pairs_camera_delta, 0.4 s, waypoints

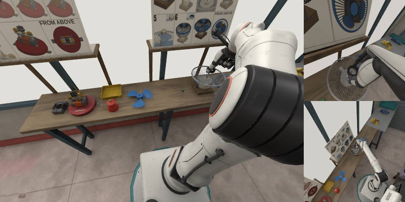R 380 -210 686, -21 43 88, 76 -50 42, 28, tips 21 32 176, 21 99 178, 9 64 89, -14 60 80, -31 59 72. Base. Camera 1369, 0 -63 -77

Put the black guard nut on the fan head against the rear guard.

position x=+1 y=+15 z=+26 rotation rx=+0.5 ry=+0.3 rz=-0.3 grip=-15 thumb thumb_x=+1 thumb_y=+19 thumb_z=-4 index index_x=+3 index_y=-19 index_z=-5 middle middle_x=+0 middle_y=+0 middle_z=+0 ring ring_x=+0 ring_y=+0 ring_z=+0 little little_x=+1 little_y=+0 little_z=+0 | base forward=+0 left=+0 turn_left=+0.0
